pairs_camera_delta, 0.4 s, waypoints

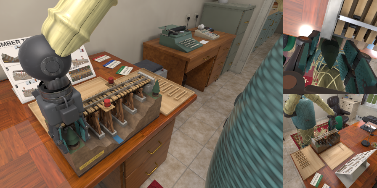R -191 120 440, -4 81 58, 69 -39 60, 46. Base. Camera 525, 4 -81 -58

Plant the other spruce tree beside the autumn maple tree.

position x=+0 y=-9 z=-6 rotation rx=-0.2 ry=-0.1 rz=-0.2 | base forward=+0 left=+0 turn_left=+0.1
